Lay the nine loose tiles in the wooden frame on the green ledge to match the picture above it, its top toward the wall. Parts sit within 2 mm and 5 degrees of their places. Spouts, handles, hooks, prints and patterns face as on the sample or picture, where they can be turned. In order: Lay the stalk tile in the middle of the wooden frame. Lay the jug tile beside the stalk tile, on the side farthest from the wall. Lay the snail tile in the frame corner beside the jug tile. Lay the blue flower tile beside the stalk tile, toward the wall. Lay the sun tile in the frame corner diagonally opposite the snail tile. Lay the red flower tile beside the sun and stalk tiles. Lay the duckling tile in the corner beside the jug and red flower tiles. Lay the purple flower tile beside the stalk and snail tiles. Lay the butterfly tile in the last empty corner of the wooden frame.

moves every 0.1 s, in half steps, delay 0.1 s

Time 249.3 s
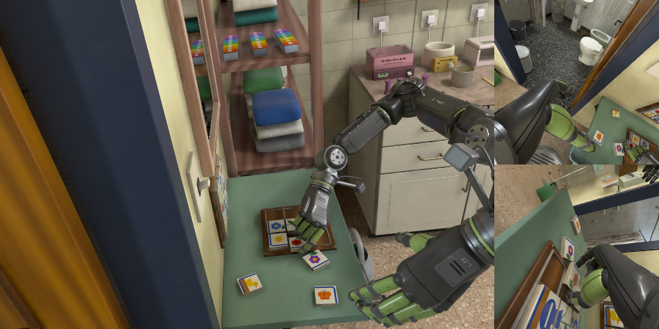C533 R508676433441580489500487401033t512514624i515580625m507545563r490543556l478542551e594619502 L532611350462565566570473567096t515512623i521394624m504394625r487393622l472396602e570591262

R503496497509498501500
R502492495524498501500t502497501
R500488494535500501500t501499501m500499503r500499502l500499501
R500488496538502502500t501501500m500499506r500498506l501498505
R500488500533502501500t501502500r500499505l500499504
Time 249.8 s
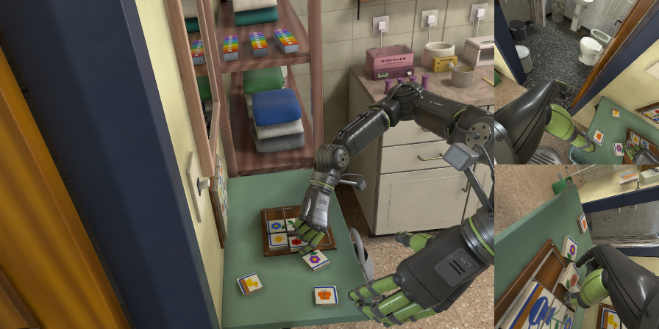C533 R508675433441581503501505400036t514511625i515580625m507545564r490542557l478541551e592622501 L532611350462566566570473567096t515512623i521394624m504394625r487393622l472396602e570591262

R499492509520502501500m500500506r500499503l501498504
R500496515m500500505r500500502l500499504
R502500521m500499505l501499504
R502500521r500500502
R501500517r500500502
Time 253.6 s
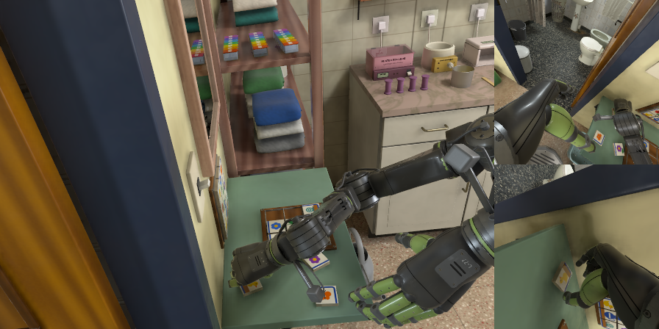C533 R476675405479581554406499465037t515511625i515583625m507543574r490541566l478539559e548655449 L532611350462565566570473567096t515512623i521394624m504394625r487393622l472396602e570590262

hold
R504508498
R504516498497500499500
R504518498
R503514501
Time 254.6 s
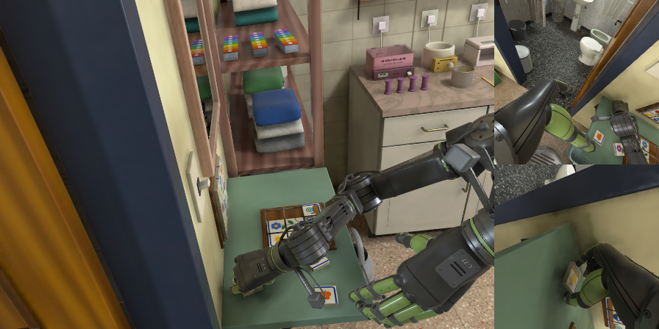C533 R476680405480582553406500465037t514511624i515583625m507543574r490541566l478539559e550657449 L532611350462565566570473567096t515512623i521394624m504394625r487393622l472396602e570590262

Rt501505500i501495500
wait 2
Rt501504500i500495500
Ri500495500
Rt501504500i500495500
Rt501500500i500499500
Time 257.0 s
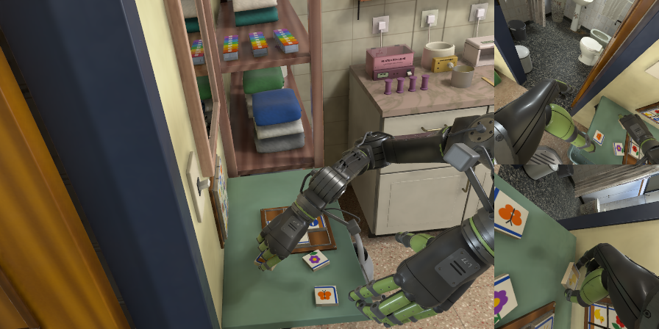C533 R490668414447581524453496412028t515517624i515574625m507544563r490542556l478542551e566646481 L532611350462565566570473567096t515512623i521394624m504394625r487393622l472396602e570590262

R543500532496436500500
R539500531496438500500
R535498531496440500500
R535496531495440498500
R536496530495438498500
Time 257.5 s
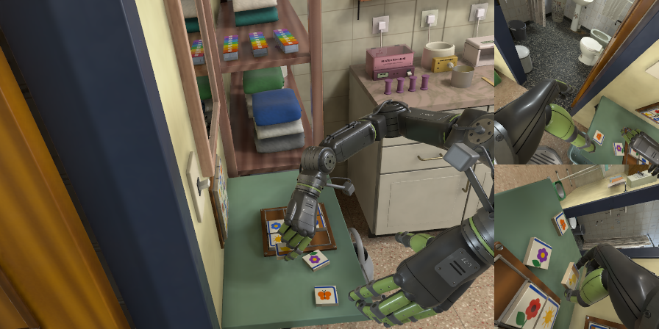C533 R500668421442581489509493401028t515517624i515574625m507544563r490542556l478542551e581631496 L532611350462565566570473567096t515512623i521394624m504394625r487393622l472396602e570590262

R536496530496436500500
R536496530496434500500
R534496529497434497500
R532496530498436496500
R534496529498436496500
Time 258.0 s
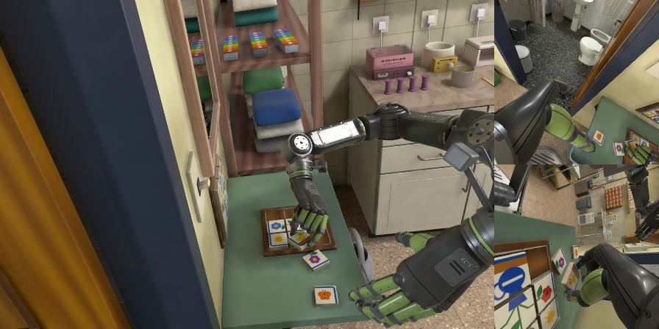C533 R510668429459580456564491424028t515517624i515574625m507544563r490542556l478542551e581633495 L532611350462566566570473567096t515512623i521394624m504394625r487393622l472396602e570590262

R534498529499436498500
R532498530501434497500
R531498528500436496500
R526500522500444496500e461498475
R523504514503454497500e468470490
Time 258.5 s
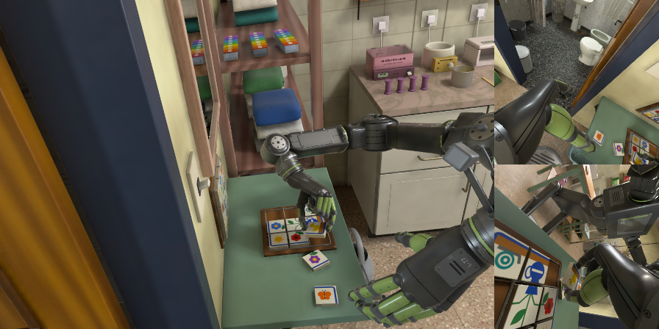C533 R520668436492579439596489473028t515517624i515574625m507544563r490542556l478542551e570637488 L532611350462566566570473567096t515512623i521394624m504394625r487393622l472396602e570590262

R521506513501464497500e474450500
R516512513501472497500e483456501
R513516510501480497500e486470497
R508516503502488499500e490488496
R504512500500496500500t499511498m500501500r500501499e497500497
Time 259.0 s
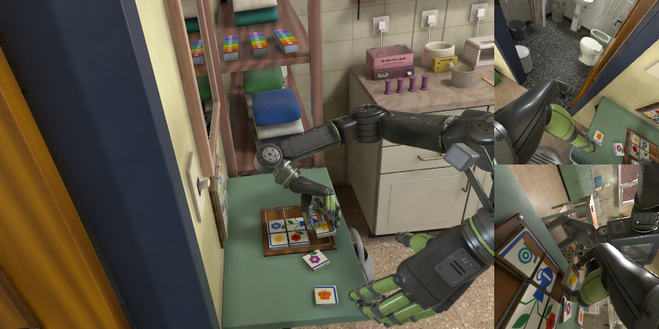C533 R525672439510580441599488501028t515517624i515574625m507544563r490542556l478542551e564628487 L532611350462565566570473567096t515512623i521394624m504394625r487393622l472396602e570590262

hold
hold
hold
hold
R501498497
R500498496
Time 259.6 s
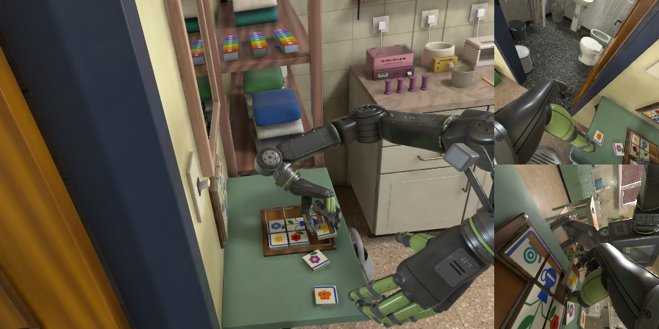C533 R525673439511580441599488501028t513517624i515574625m507545563r490543556l478542551e564628487 L532611350462565566570473567096t515512623i521394624m504394625r487393622l472396602e570590262

Rt501511499
R503496497
hold
hold
R504504498
R506510500501502502500
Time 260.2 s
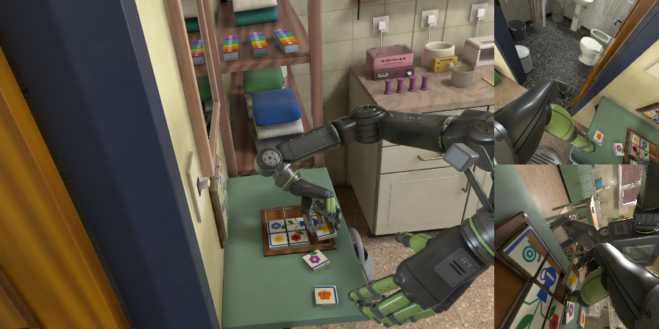C533 R525673439511580441599488501028t514517624i515574625m507545563r490543556l478542551e564628486 L532611350462565566570473567096t515512623i521394624m504394625r487393622l472396602e570590262

R506510500
R504510498
R502508499t502511498
R502506499
hold
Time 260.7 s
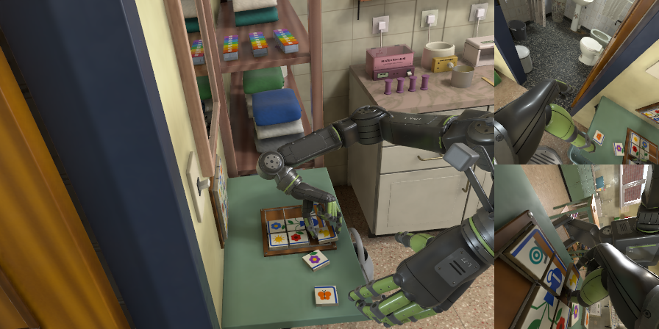C533 R525677439510580441599488500028t514517624i515574625m507545563r490543556l478542551e565629487 L532611350462565566570473567096t515512623i521394624m504394625r487393622l472396602e570590262

hold
Rt502508499i501492499
Rt500503500i500497500
Rt500499500i500501500
Rt500497500i500503500
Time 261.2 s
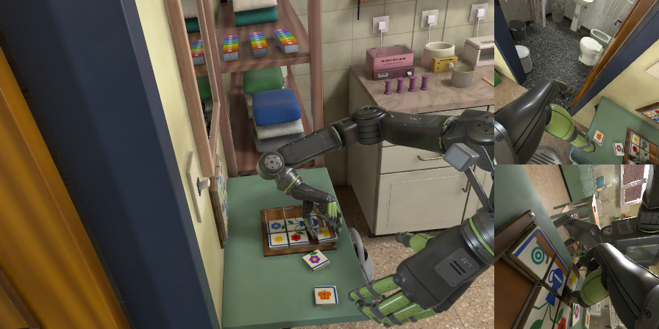C533 R525677439509580441599489500029t513517624i515575626m507545563r490543556l478542551e565629487 L532611350462565566570473567096t515512623i521394624m504394625r487393622l472396602e570590262

Rt500496500i500503500
hold
Rt501496500
Ri500501500
hold
Rt502497501
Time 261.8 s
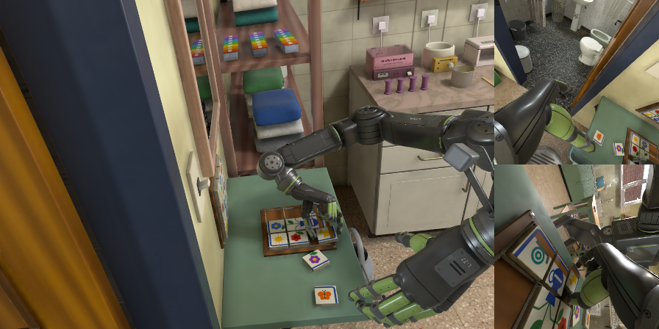C533 R525677439509580441599489500034t513513624i515579626m507545563r490543556l478542551e565629487 L532611350462565566570473567096t515512623i521394624m504394625r487393622l472396602e570590262

R503498497501500502500
R506494498501500517500
R507490497499500535500t502497500
R510488498500500541500t501501500i500501500m500499503r500499502l500499501
R508488499499500535500m500499507r500496503l501497503
R497492499499500520500t500503500m500498507r500499505l500498503
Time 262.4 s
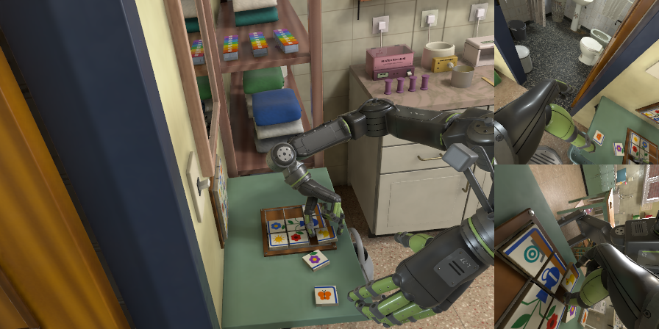C533 R525676439492580441599510500037t515511625i515579625m507545563r490543556l478542551e572626492 L532611350462566566570473567096t515512623i521394624m504394625r487393622l472396602e570590262

R486498497m500499507r500499504l501498505
R479500496m500500505r500500507l501499504
R477500497l501500504
R481500497l500500502
R488498498l500500502
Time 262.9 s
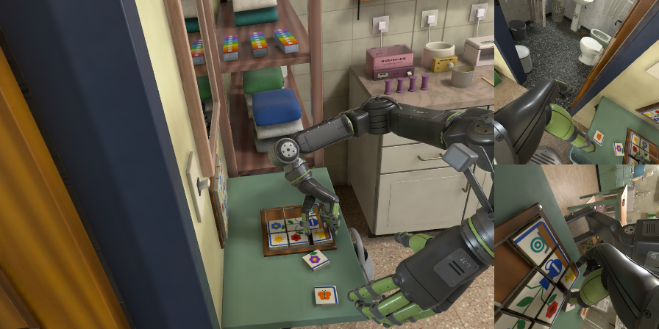C533 R521675438485579441598519500034t515513625i515580625m507544573r490540564l479539558e572626492 L532611350462566566570473567096t515512623i521394624m504394625r487393622l472396602e570590262

R496498500
hold
hold
R501492497t500497500i500502500
R501486497i500503500
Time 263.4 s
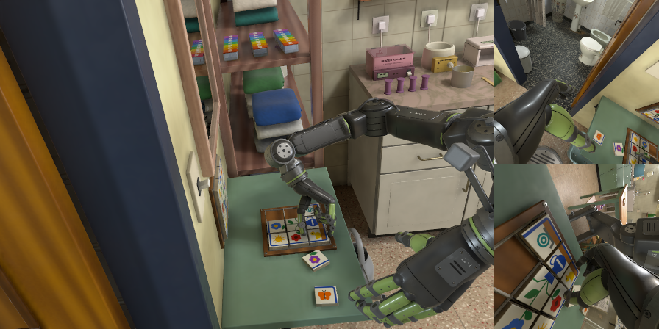C533 R519675438485579441598519500034t515513625i515581625m507544574r490540566l479539559e570626491 L532611350462565566570473567096t515512623i521394624m504394625r487393622l472396602e570590262

R501478497t500498500
R500474496503498501500i500501500
R498476484508490499500e474494485
R494480470517482493500e455498469
R489486453527472491500e430500447
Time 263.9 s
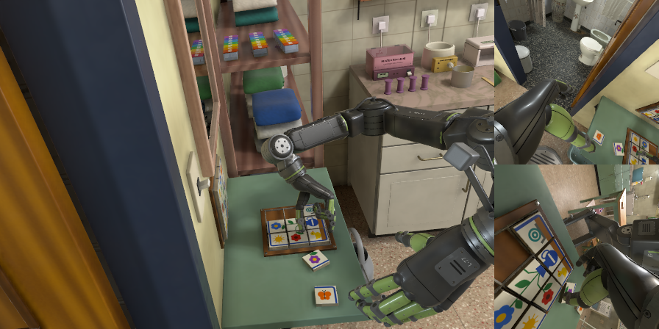C533 R519670436489582444598517506038t515511625i515583625m507544574r490540566l479539559e568625490 L532611350462565566570473567096t515512623i521394624m504394625r487393622l472396602e570590262

R486492439533464491500e416498427
R486498434534460493500e417478420
R490504439533462495500e429458423
R495510457525472498500e451466440
R498516475515482500500e470484458
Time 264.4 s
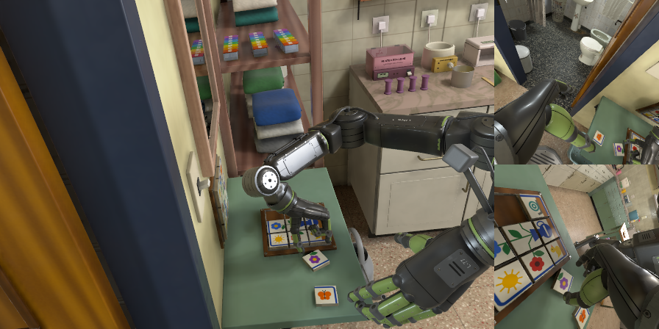C533 R516671421510595470591503541038t515511625i515583625m507544574r490540566l479539559e547620471 L532611350462565566570473567096t515512623i521394624m504394625r487393622l472396602e570590262

R500516489507492501500e488494481
R501510497e494498492
R502504499e499498498
Re500496500
hold
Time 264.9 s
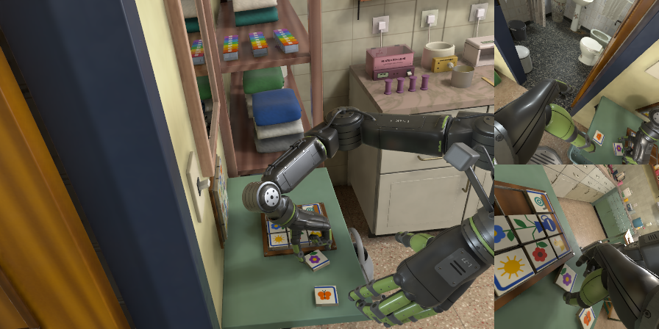C533 R516674419511596475589502546038t515511625i515583625m507544574r490540566l479539559e543618466 L532611350462565566570473567096t515512623i521394624m504394625r487393622l472396602e570590262

hold
hold
hold
R503500501
hold
R503498501
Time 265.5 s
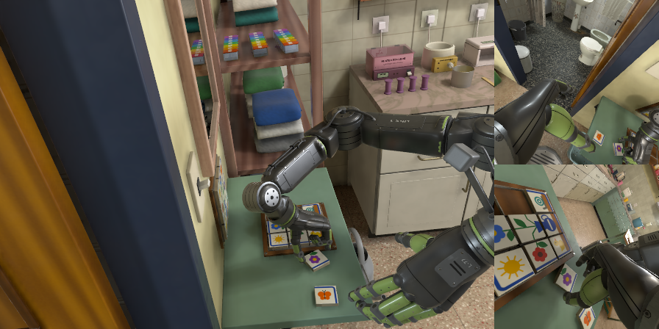C533 R516675419511596475589502546038t515511625i515583625m507544574r490540566l479539559e543618466 L532611350462565566570473567096t515512623i521394624m504394625r487393622l472396602e570590262

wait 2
R502506499
R501514497e498498496
R503516497e498494496
R504514498e495496493
R502512499
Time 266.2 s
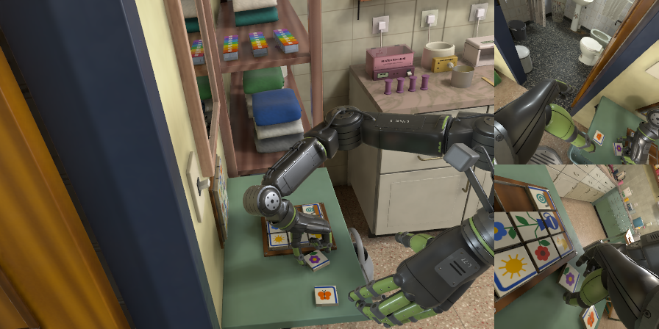C533 R516677419511596475589502546038t515511625i515583625m507544574r490540566l479539559e543617465 L532611350462565566570473567096t515512623i521394624m504394625r487393622l472396602e570590262

R502508499
R502504499500502500500
hold
hold
Rt501505500i501495500
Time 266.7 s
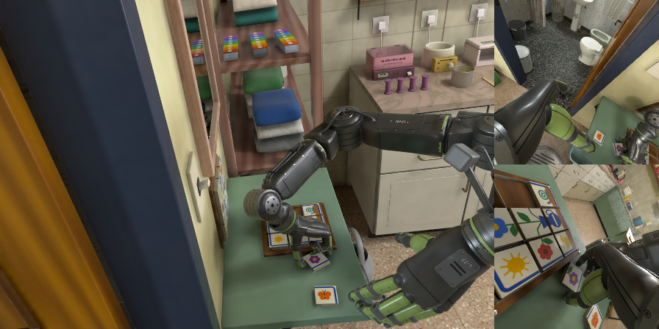C533 R516680419511596475589502546037t514511624i515583625m507544574r490540566l479539559e543618465 L532611350462565566570473567096t515512623i521394624m504394625r487393622l472396602e570590262

hold
Ri500495500
Rt500504500i500495500
Rt500504500i500495500
Ri500495500
Rt500504500i500495500
Rt501501500i501498500
Rt501505499i501495499l500500499
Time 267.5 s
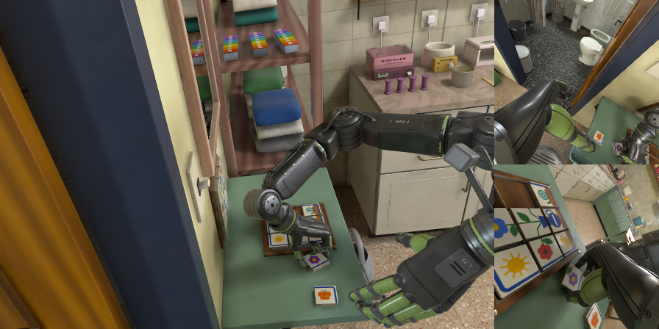C533 R516679419511596475589502546029t514516625i515576626m507544574r490540566l479539559e543618465 L532611350462565566570473567096t515512623i521394624m504394625r487393622l472396602e570590262

Rt501510498i501490498m500500497r500500497l501500497
R502494499t501511498
R502484499i501490499m500500497r500500497
R502470499m500500497r500500497l501501497
R503458501m500500497
R503456503500508500500i501489498m500500497r500500497
R501464508500520500500m500500497r500500497l500500498
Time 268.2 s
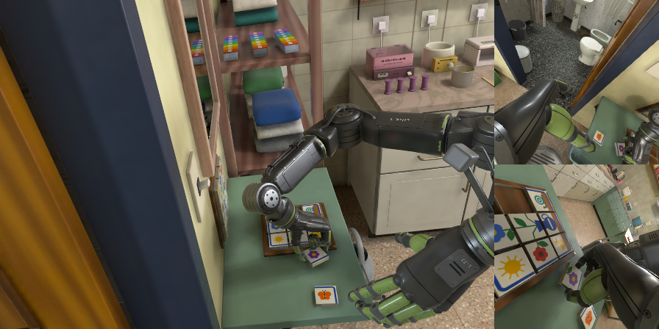C533 R516674419511596475589502546027t515517624i515575625m507544569r490540561l479540555e543615466 L532611350462565566570473567096t515512623i521394624m504394625r487393622l472396602e570590262

R497474514499534498500
R498486520501548497500m500500497r500501497l500500498e518494527
R497496525501558497500e529496538
R498498527499562498500e533500543
R498498527499562498500i501490499m500501498r499501499l500501499
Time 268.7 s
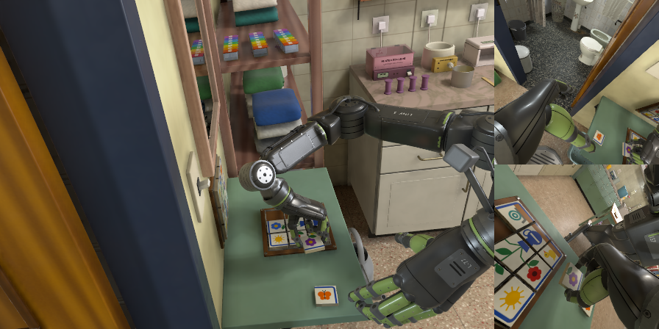C533 R514668424503596473599500510027t515517624i515575625m507544565r491541557l479540552e548613473 L532611350462565566570473567096t515512623i521394624m504394625r487393622l472396602e570590262

R497498525499564498500
R495498526499564498500
R497498525498562496500r500502499l500501499
R497498523498562496500
R497498523497564499500e552494541
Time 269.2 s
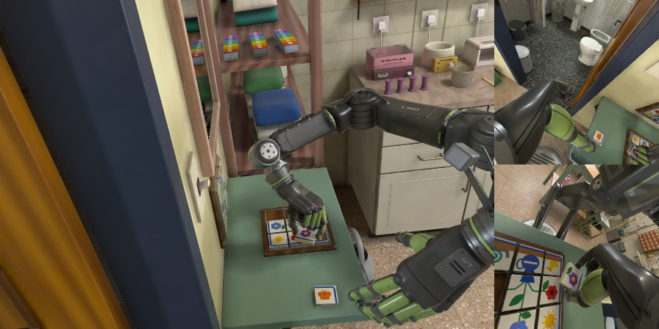C533 R512668432490596474587496451028t515517624i515575626m507545563r490542556l479541551e560615485 L532611350462565566570473567096t515512623i521394624m504394625r487393622l472396602e570590262

R497498523497564499500
R497496523497564499500
R497498523499564498500
R496498521499564498500
R496498521498564501500
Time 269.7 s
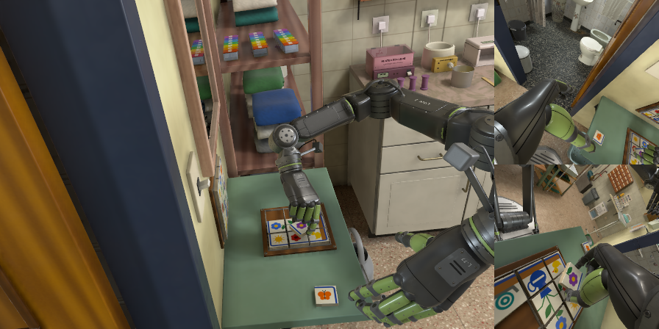C533 R510668439478596482543493410028t515517624i515575626m507545563r490543556l478542550e575614495 L532611350462565566570473567096t515512623i521394624m504394625r487393622l472396602e570591262

R496498521498562501500
R494496522498564501500
R494496522498564501500
R494498522498564501500
R492498523498564501500
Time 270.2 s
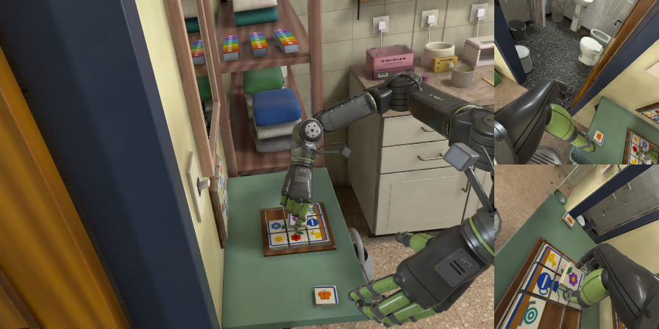C533 R507668447472596496483491402028t515517624i515575626m507545563r490543556l478542550e591614501 L532611350462565566570473567096t515512623i521394624m504394625r487393622l472396602e570591262

R492498523498566501500
R492498523498566501500
R490496524498566501500
R490494524499566503500
R490496524501566502500
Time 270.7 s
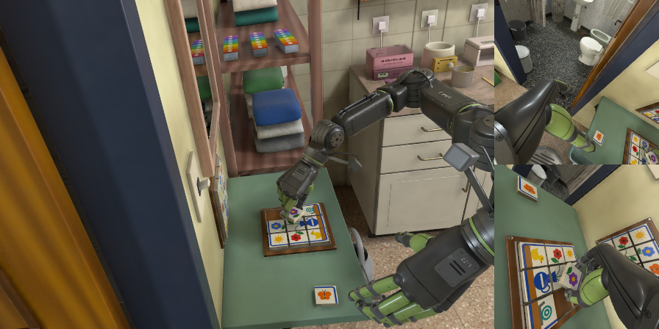C533 R505668454474596510430488430028t515517624i515575626m507545563r490543556l478542550e599613503 L532611350462565566570473567096t515512623i521394624m504394625r487393622l472396602e570591262

R489496526501566502500
R488498524500562504500t500510499
R489500522500558504500
R492504518502546504500
R496512512502532504500e477500497
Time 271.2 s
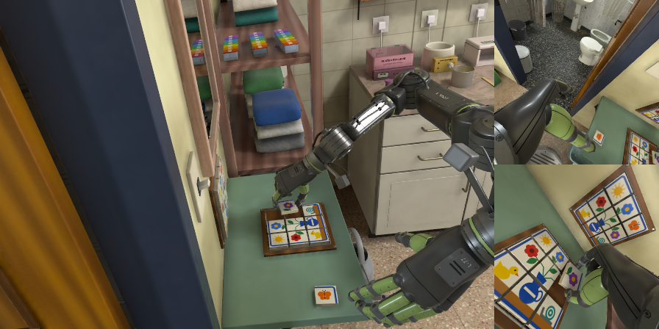C533 R502669461482596522403487481028t515517624i515575626m507545563r490543556l478542550e595614502 L532611350462566566570473567096t515512623i521394624m504394625r487393622l472396602e570591262

R500514504501518502500e484498498
R501512502500508500500e491500499
R502508499e494502500
Re498500501
hold
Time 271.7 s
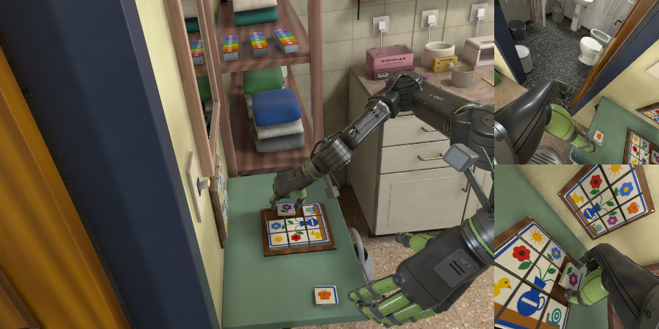C533 R501673463485596524401486497028t514517624i515575626m507545563r490543556l478542550e591614501 L532611350462566566570473567096t515512623i521394624m504394625r487393622l472396602e570591262

hold
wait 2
R501502497
R501508497
R503510497
R504510498
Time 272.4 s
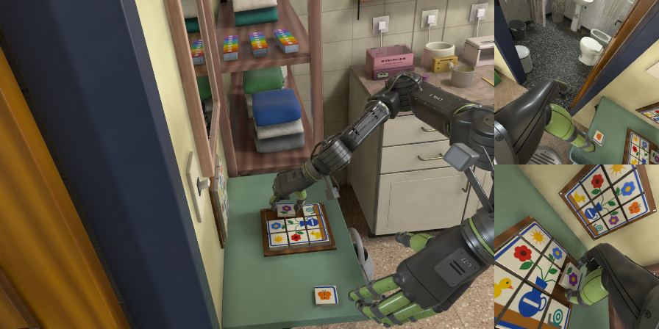C533 R501674463485596524401486497028t514517624i515575626m507545563r490543556l478542550e590614501 L532611350462565566570473567096t515512623i521394624m504394625r487393622l472396602e570590262

R502508499
R502504499
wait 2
Rt500505499i501495499
Rt501500500i500499500
Rt500498500i500502500
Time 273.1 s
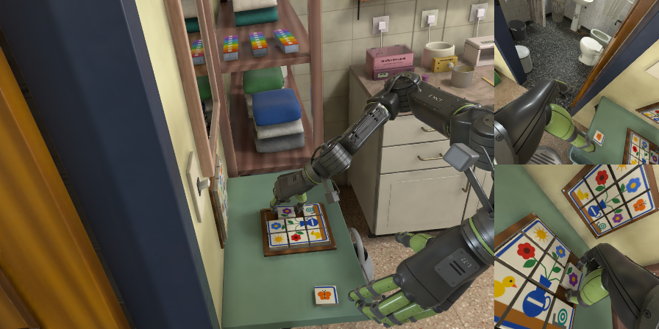C533 R501676463486596524401486497028t514517624i515575626m507545563r490543556l478542550e590615501 L532611350462565566570473567096t515512623i521394624m504394625r487393622l472396602e570590262

Rt500495500i500504500
hold
hold
Rt501496500i500501500
hold
R499496498500502489500t501496500
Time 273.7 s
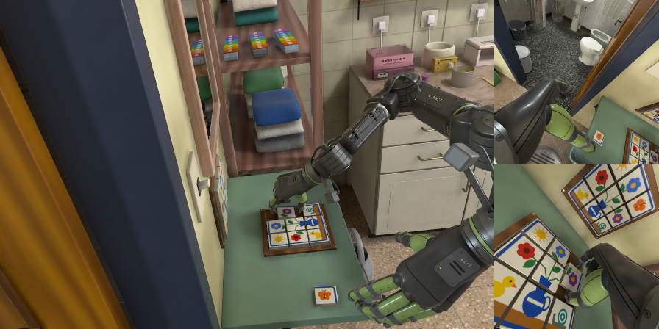C533 R501676463485596524401486497034t514514624i515580626m507545563r490543556l478542550e590615501 L532611350462566566570473567096t515512623i521394624m504394625r487393622l472396602e570590262

R497494499501502471500
R495488498502500462500t500500501i500502500m500499502r500499502l500499501
R495486498501498461500t500502501i500501500m500499506r500498504l500498505
R503490497500498470500r500496505l500499504
R512494497501500487500t500502500m500500506r500498506l501498504
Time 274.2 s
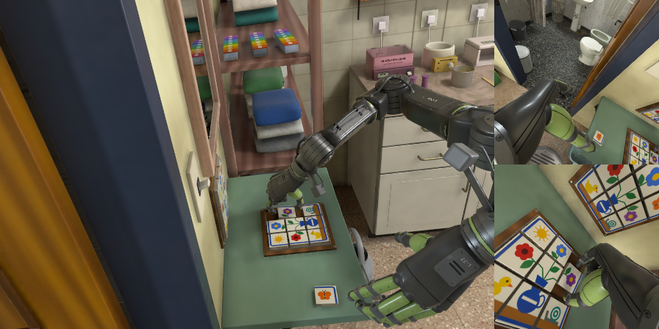C533 R501675463510596525401511497036t515511625i515581626m507544565r490542558l478541552e581614498 L532611350462566566570473567096t515512623i521394624m504394625r487393622l472396602e570590262

R522498500m499500506r500500504l501499504
R526498500r500501503l501499504
R523500499r500500502
R519500499m500500501r500500502
R514500498r500500502l500500501
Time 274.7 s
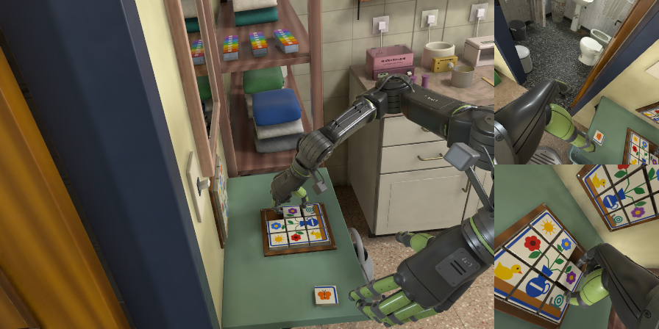C533 R506675463516596525402517497034t515513625i515581626m506544573r490541564l479539558e583614499 L533611350462565566570473567096t515512623i521394624m504394625r487393622l472396602e570590262

hold
Ri500498500
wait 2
Ri501497500
R502496499t500498500i501499500
R502490499
R504482498
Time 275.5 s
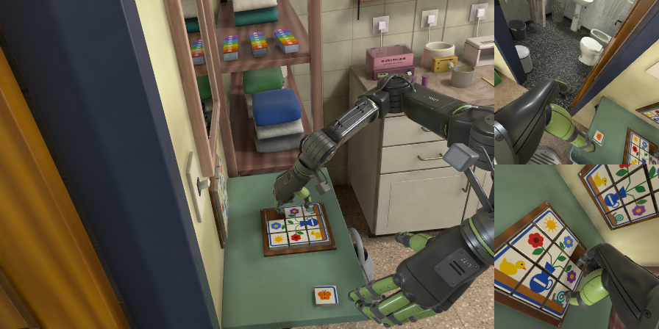C533 R507675463516595525402517497036t515512625i515582626m506544574r490540566l479539559e584614499 L532611350462565566570473567096t515512623i521394624m504394625r487393622l472396602e570590262

R503474497
R503470492
R505472476i500501500
R507476458500502504500
R510484435500502506500e469492489
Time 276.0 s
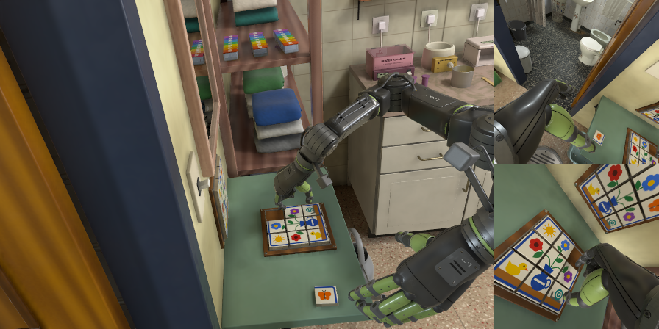C533 R508668460515596525401517497036t515511625i515582626m506544574r490540566l479539559e584613499 L532611350462565566570473567096t515512623i521394624m504394625r487393622l472396602e570590262

R514492418500502506500e454492482
R516496407500504506500e442498474
R517498404500504506500e436502466
R518498402500502506500e430502457
R516496402499504509500e427498448
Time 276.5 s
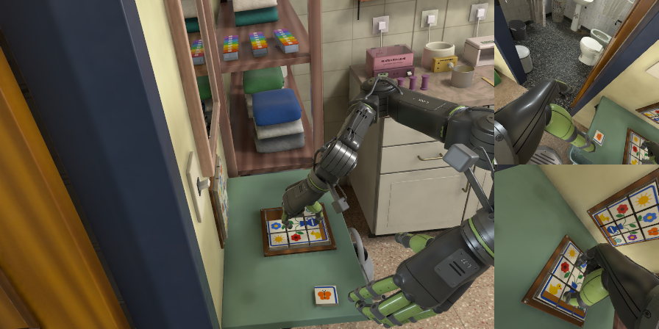C533 R512667436510596525401511500037t515511625i515582626m506544574r490540566l479539559e571612493 L532611350462565566570473567096t515512623i521394624m504394625r487393622l472396602e570590262

R518498402499504509500
R516498402500502506500
R516498402500502506500
R516498402500504506500e429504417
R516504409500504506500e438504413
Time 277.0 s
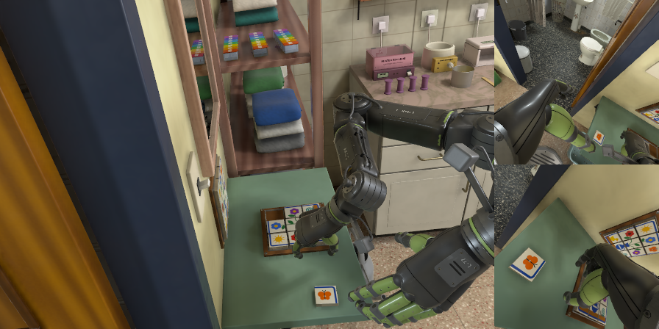C533 R516667409505597524400504503037t515511625i515582626m506544574r490540566l479539559e550613475 L532611350462566566570473567096t515512623i521394624m504394625r487393622l472396602e570590262

R514510423500502506500e453508422
R511518443500502504500
R508526466499502503500
R505522485
R503516497
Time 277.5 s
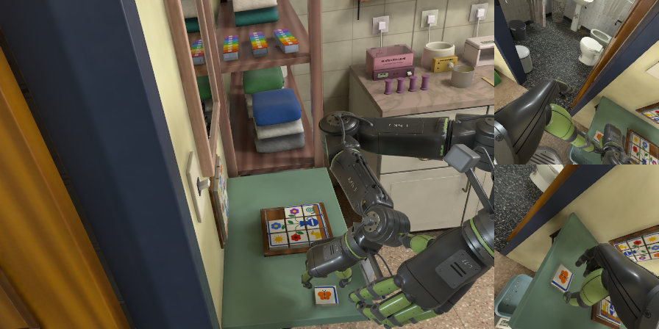C533 R519673392502597524400501505037t515511625i515582626m506544574r490540566l479539559e538616456 L532611350462565566570473567096t515512623i521394624m504394625r487393622l472396602e570590263

R503508501
hold
hold
hold
R500506500
R500516500
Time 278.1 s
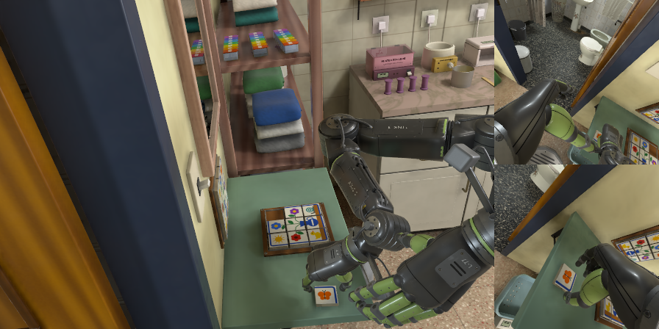C533 R519674392502597524400501505037t515511625i515582626m506544574r490540566l479539559e538618456 L532611350462565566570473567096t515512623i521394624m504394625r487393622l472396602e570591262

R502518499
R502516499
R502512499
R503508501
hold
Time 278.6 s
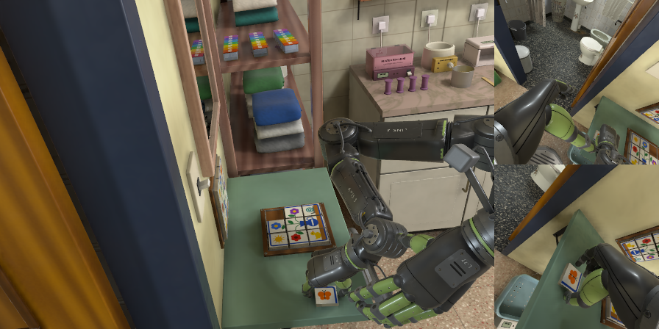C533 R518679392502597524400501505037t515511625i515582626m506544574r490540566l479539559e538620455 L532611350462565566570473567096t515512623i521394624m504394625r487393622l472396602e570591262

R503500501
hold
hold
Rt501505500i500495500
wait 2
Rt500504500i500495500
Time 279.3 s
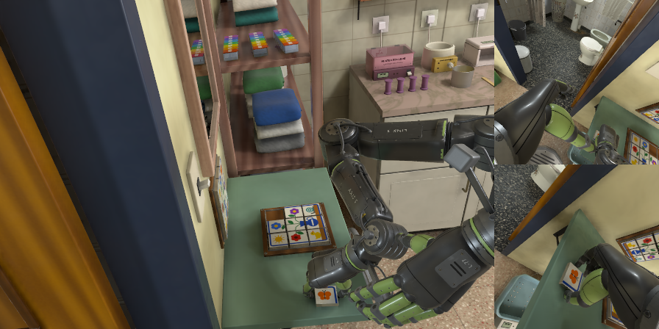C533 R518679392502597524400500505033t515514625i515580626m506544574r490540566l479539559e538621455 L532611350462565566570473567096t515512623i521394624m504394625r487393622l472396602e570591262

Rt500504500i500495500
Rt500504500i500495500
Rt500504500i500494500
Rt500502500i500497500
Rt501506499i501493499m500500499r500500499l500500499
Rt501511498i501489498m500500497r500500497l501500497
R503494501
R503484501t501511498i501489498m500500497r500500497
R501470502m500500497r500500497l501500497
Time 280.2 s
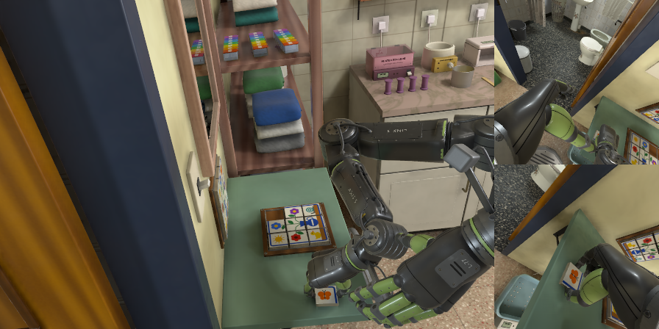C533 R519679392502597524400501505027t515517624i515575625m506544571r490540563l479539557e538621456 L532611350462565566570473567096t515512623i521394624m504394625r487393622l472396602e570591262

R501456502m500500497
R498454512500492500500m500500497r500500497
R494460526500482500500m500500497r500500497l500500498e519466542
R488474548501470497500
R481486569500458496500m500500497r499501497l500501498
